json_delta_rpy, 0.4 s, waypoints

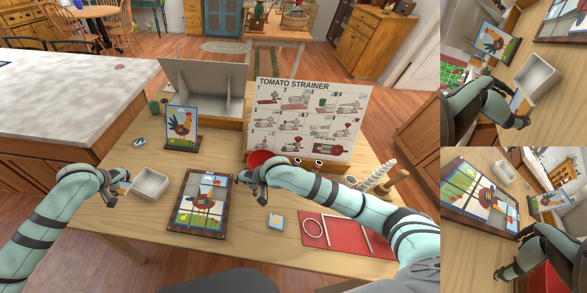R 411 -196 65, 0 -10 -99, 81 59 -6, 47, tips 13 -1 104, 13 80 105, 5 36 63. L 496 231 95, 8 21 -97, -87 49 4, 31, tips 14 -9 105, 13 -69 105, 5 -38 52. Base. Camera 104 -19 643, 67 -17 -72, -23 -97 1

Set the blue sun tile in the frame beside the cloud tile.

{"right": {"position": {"x": -36.9, "y": -25.6, "z": -4.6}, "rotation": {"roll": 5.0, "pitch": -2.2, "yaw": 34.7}, "thumb": {"thumb_x": 0.0, "thumb_y": 0.7, "thumb_z": 0.0}, "index": {"index_x": 0.0, "index_y": -0.2, "index_z": -0.1}, "middle": {"middle_x": -0.1, "middle_y": -0.6, "middle_z": -0.4}}, "left": {"position": {"x": -19.8, "y": -108.0, "z": -0.2}, "rotation": {"roll": -3.3, "pitch": -1.4, "yaw": -27.0}, "grip": 0.20, "thumb": {"thumb_x": -0.3, "thumb_y": -11.8, "thumb_z": -1.0}, "index": {"index_x": 0.8, "index_y": 11.3, "index_z": -0.9}, "middle": {"middle_x": 0.0, "middle_y": 0.9, "middle_z": 0.8}}, "base": {"forward": 0.0, "left": 0.5, "turn_left": 0.1}}
